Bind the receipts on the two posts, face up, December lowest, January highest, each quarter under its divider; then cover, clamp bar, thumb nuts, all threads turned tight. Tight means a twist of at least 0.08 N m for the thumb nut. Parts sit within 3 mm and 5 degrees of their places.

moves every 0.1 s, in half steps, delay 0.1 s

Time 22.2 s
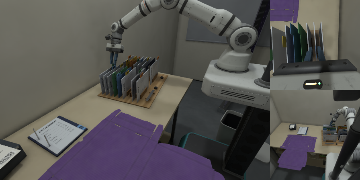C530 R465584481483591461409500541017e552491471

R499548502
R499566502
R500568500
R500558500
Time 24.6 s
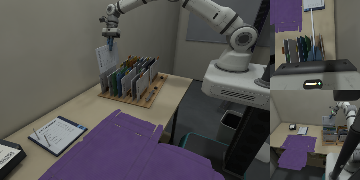C530 R461557474485590460413508549003e555482466

R463480415484530478500
R464486416483530480500
R466490417482528481500
R466492417480528483500
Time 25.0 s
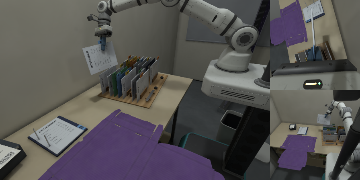C530 R454553457490588453428526564003e549488460

R465494419480530483500
R465496419479530484500
R466500420478530486500
R465502422476528487500
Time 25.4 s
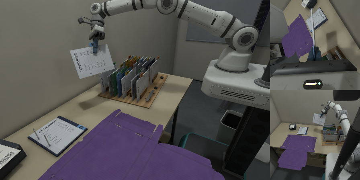C530 R447553439489582444446543573003e544495454

R465504422476528487500
R464506423476530487500
R464510423477530490500
R465512424475530492500
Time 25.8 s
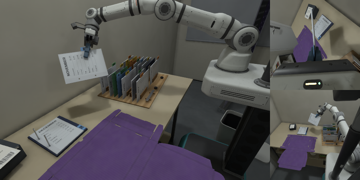C530 R440554423484573434467559574003e541502449

R464516426474530493500
R464520426476530495500
R462522427476530495500
R462526427474528496500
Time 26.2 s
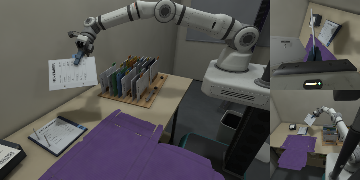C530 R432558408473562427486573567003e540504444

R463530430474528499500
R463536430473530500500
R464536432475530502500
R466542433475530502500
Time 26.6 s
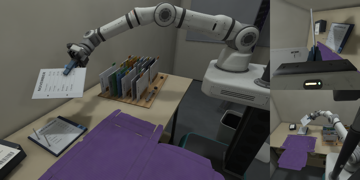C530 R424564393458549423500584554003e538507437

R466550439475530505500
R468562448473530506500
R475576459475530507500
R480588472475530507500
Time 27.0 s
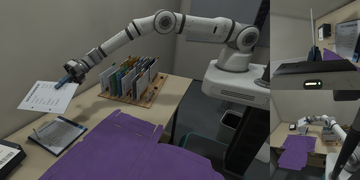C530 R418576380441534427508593536003e537514429

R484598478477530509500
R486600488479528509500
R491596495482524508500
R496576502488518508500
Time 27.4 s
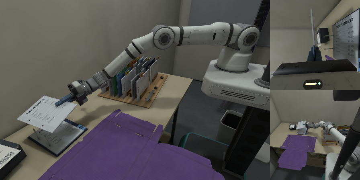C530 R414595376426519436509598519003e535530423

R499554502492512506500
R499528502493508505500
R502514501
R502504501
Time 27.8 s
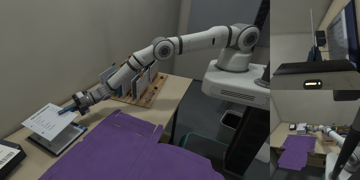C530 R414605376420513441507599512003e536543421

hold
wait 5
R500502500
R500506503
R500508503
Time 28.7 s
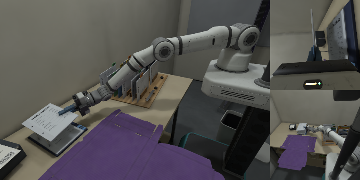C530 R414606376420513441507599512003e536544421

R500508500
R501508498
R501512498
R500510500
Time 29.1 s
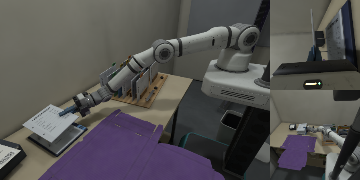C530 R414608377420513441507599512003e536546421

R500510500
hold
R502504501
hold
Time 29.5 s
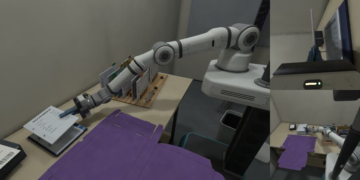C530 R414610377420513441507599512003e536549421

hold
R500514500503500500500
R500530500507500498500
R501540498505500497500
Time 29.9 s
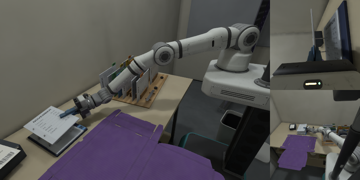C530 R414611377420513441507599513003e536550421

R498534499505502497500
R500528500
R500524500504500498514
R500514500
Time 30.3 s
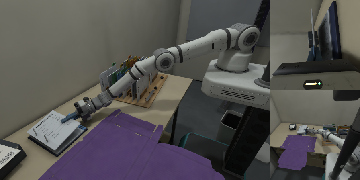C530 R414618376420517442509598517003e538557421

R500504500
hold
R504500501
R526500510
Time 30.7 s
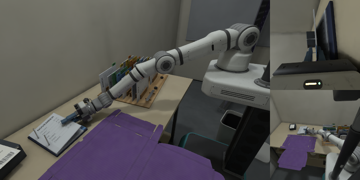C530 R414620376421519442510598518018e539560421

R551500518
R576498526
R593500530
R586496530
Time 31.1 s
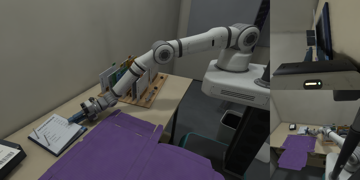C530 R423621380420518442510598518017e536544422

R562492520
R533474510
R513444503
R503412500
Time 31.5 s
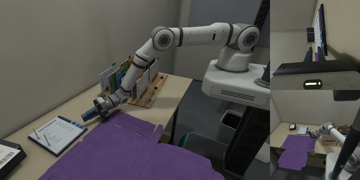C530 R436618385420518443510598518017e535530424

R500394500
R500390506504498501500
R502390515507496504500
R505404534515492507500
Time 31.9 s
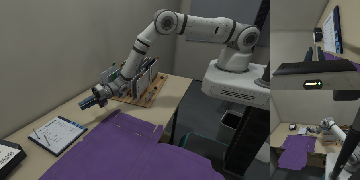C530 R437598385420519442509598519017e537511425

R509422553522486511500
R512444569527482515500
R512456574530480518500
R514464573530480518500
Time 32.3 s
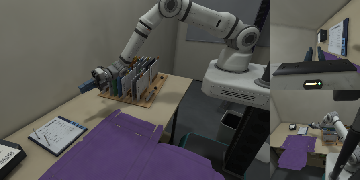C530 R438581395424521438499594533017e542497433

R516464573530482518500
R519466575531482516500
R521470577529480515500
R524474579531480513500
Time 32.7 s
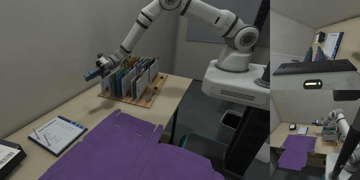C530 R441574410430525433482584551017e545490443

R527476579531482513500
R531476580531482513500
R536482584531480513500
R539486587532480512500
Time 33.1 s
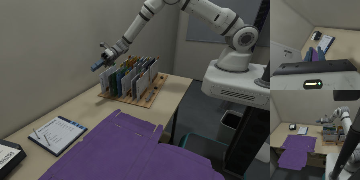C530 R447569427436533431466569564017e550485453

R543488588531480511500
R549490587532478509500
R552496590532478509500
R555498593530478508500
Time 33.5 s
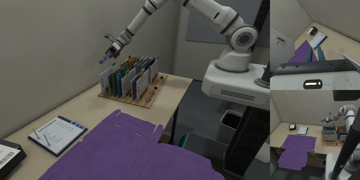C530 R455566445443543430451550571017e555480463

R559500594532478506500
R562502594533478505500
R565504593531478504500
R569506592530480502500
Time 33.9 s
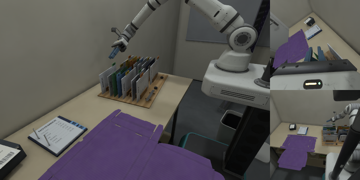C530 R467566465451556433437531571017e562476471

R572506591528480501500
R574506588527480500500
R576508590525478498500
R577510588527478497500
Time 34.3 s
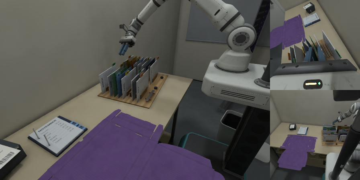C530 R482568484460568439426516566017e568473478

R578508587525480495500
R579508582525480495500
R581510584524480494500
R581510584524480494500
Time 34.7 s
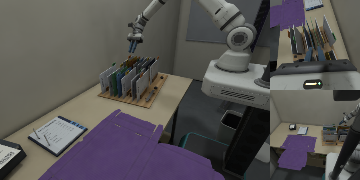C530 R498569502470579447417506556017e575471484

R581510584524482494500
R575524576521484494500
R562546562518486495500
R541560541512490495500
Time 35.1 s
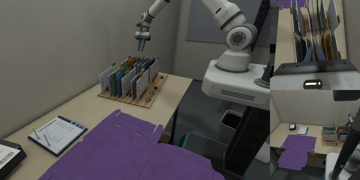C530 R514572519479588457411501545017e581470489

R520558523507494498500
R508540507
R502518501
R501504498501500498500
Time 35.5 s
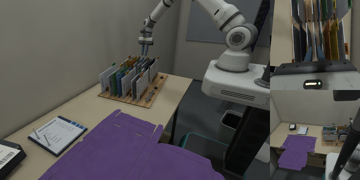C530 R520583525483590461408500540017e581474494

hold
hold
R500514500
R500538500
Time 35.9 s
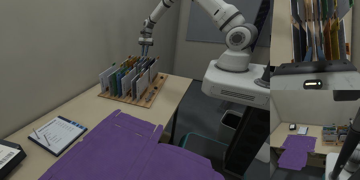C530 R520584525483591461408500540017e580474494

R500560500
R500570500
R500564500
R500550500
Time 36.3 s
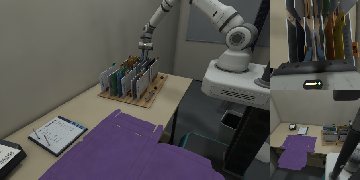C530 R520595525483591461408500540017e578480496

R500530500
hold
hold
R500498500500500500483
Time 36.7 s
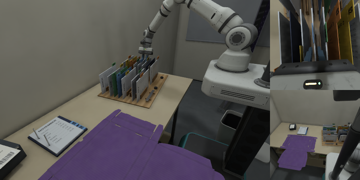C530 R520602525483591461408500540017e576484498

hold
hold
hold
hold
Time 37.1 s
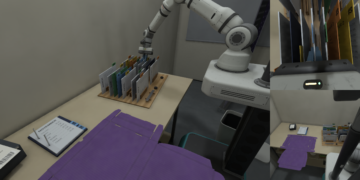C530 R520602525483591461408500540004e576484498

R500482500
R500452500
R503420500
R503398500
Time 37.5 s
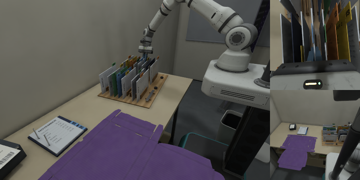C530 R520598525483591461408500540003e577482497

R501390498
R501388498
R498388496
R495388490498502499500
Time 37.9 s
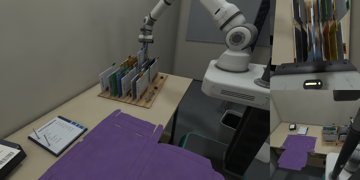C530 R520576525483591462408500540003e582470491

R481402473497508495500
R467422450492516488500
R452454427489524482500
R440482413487528481500
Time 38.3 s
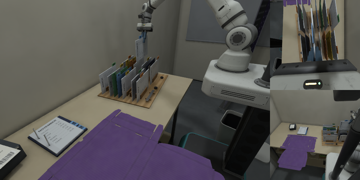C530 R517556520485591460411505545003e585463484

R438502406486528480500
R437508405485528481500
R437508405483528483500
R435508407482528484500
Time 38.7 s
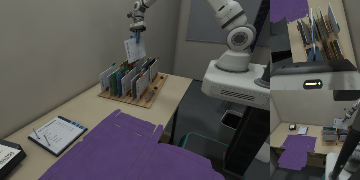C530 R504555501490589455424522561003e578463477

R435508407480528483500
R435512407479528484500
R435512407481528486500
R437512405479528487500
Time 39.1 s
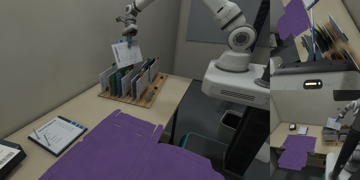C530 R491557482491584446441539571003e570467472

R435512407478528489500
R435514407478528489500
R434516408479528490500
R434518408478526492500
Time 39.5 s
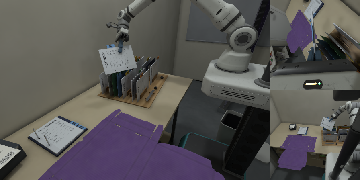C530 R478560462487576437460555574003e562473466

R434518408478526494500
R433518410478526494500
R433520410477528496500
R433520410477526496500
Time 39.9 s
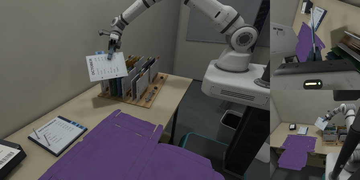C530 R464564442479567429478567571003e555479460

R434522411477526499500
R434522411477526499500
R433522412479526500500
R432524414479524500500
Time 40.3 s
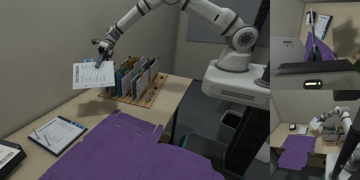C530 R451568423467556424493578562003e548486452

R432526414477524502500
R432526414479526503500
R433526415480526504500
R433528415480524504500
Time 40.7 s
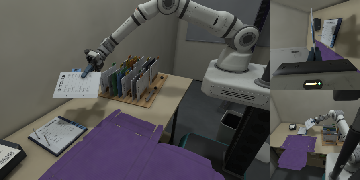C530 R437574405454545424503587549003e542497443

R435532417480524504500
R435538419479524506500
R441550428478526507500
R449566440477528509500
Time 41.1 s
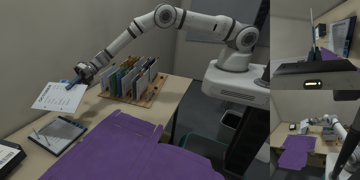C530 R424581387441534427509593536003e537511432

R459580459478530510500
R471588475481528510500
R484578488484522510500
R493560499489516506500
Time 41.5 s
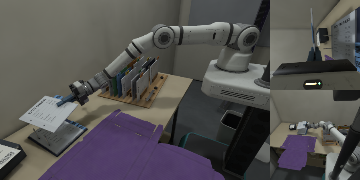C530 R415596377426519436509598519003e535532423

R497536503493510505500
R500518503
R499506502499502502500
R499502502
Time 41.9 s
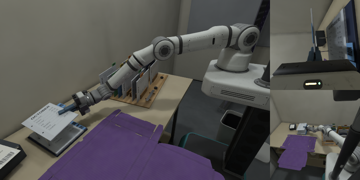C530 R414605376420513441507599512003e536543421

hold
hold
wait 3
R502500501
R503504500500500503500
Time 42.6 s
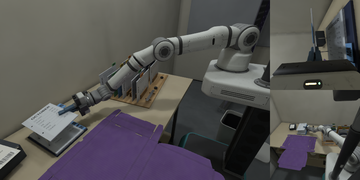C530 R414606377420513441507599512003e536543421

R503506500
R501510498
R500508500
R501510498
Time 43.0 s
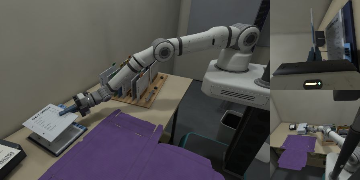C530 R414607377420512441506599512003e536545421

R500510500
R500512500
R500508500
hold
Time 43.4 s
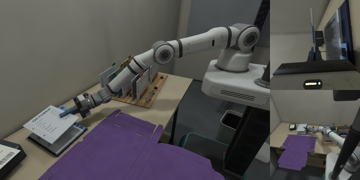C530 R414609376420512441506599512003e536548421

hold
R502502501
R500516500503500497500
R500530500505500497500
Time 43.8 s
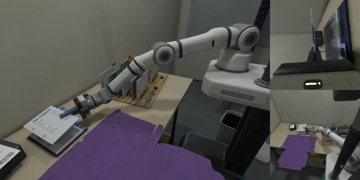C530 R414610376420513441506599513003e536549421

R501536498505500497500
R501534498505500497500
R500530500
R500526500504500498514
